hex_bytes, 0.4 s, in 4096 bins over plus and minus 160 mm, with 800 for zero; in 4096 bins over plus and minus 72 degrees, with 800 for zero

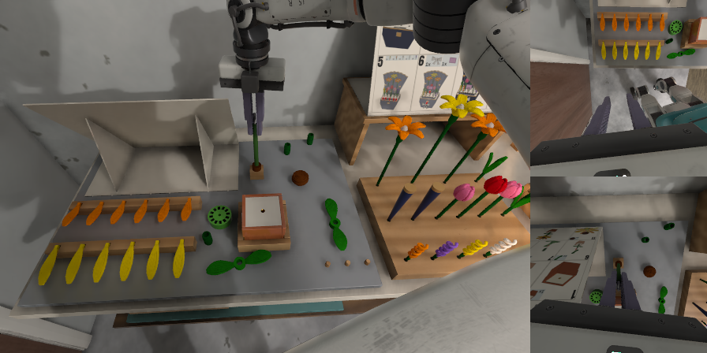R -24 388 488, 0 100 0, 99 0 -12, 10. L -376 229 58, 0 100 0, 98 0 20, 38. Base. Head -22 49. Camera 1332, 0 76 65, 100 0 0

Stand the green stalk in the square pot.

79982A62780080555DFF2800800800800800800B46800800800800800
